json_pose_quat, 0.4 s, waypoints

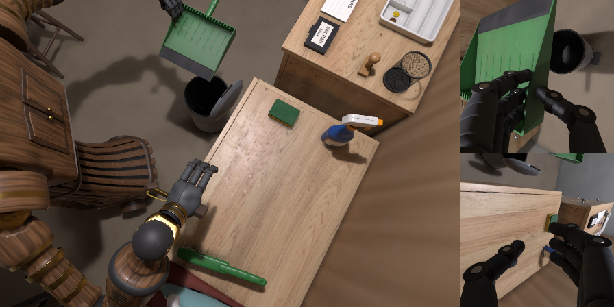R 519 -263 1023, 50 51 -70, 35 61 71, 32, tips 0 -26 145, 23 24 147, 0 24 147, -23 24 146. L 542 421 783, 23 -58 -78, -54 60 -60, 0, tips 0 7 143, 23 -15 146, 0 -8 146, -23 -3 146. Camera 567 -364 1740, 4 19 -98, 97 -26 -1
{"right": {"position": [0.519, -0.263, 1.023], "rotation": [0.178, 0.270, 0.880, 0.347], "gripper": 0.032, "thumb": [0.000, -0.026, 0.145], "index": [0.023, 0.024, 0.147], "middle": [0.000, 0.024, 0.147], "ring": [-0.023, 0.024, 0.146]}, "left": {"position": [0.542, 0.421, 0.783], "rotation": [0.018, -0.306, 0.893, -0.329], "gripper": 0.000, "thumb": [0.000, 0.007, 0.143], "index": [0.023, -0.015, 0.146], "middle": [0.000, -0.008, 0.146], "ring": [-0.023, -0.003, 0.146]}}

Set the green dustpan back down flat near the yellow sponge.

{"right": {"index": [0.023, 0.024, 0.146], "middle": [0.000, 0.025, 0.146]}, "left": {"position": [0.556, 0.342, 0.838], "rotation": [-0.023, -0.294, 0.889, -0.350], "thumb": [0.000, -0.009, 0.135], "index": [0.023, -0.003, 0.141], "middle": [0.000, 0.011, 0.135], "ring": [-0.023, 0.017, 0.133]}}
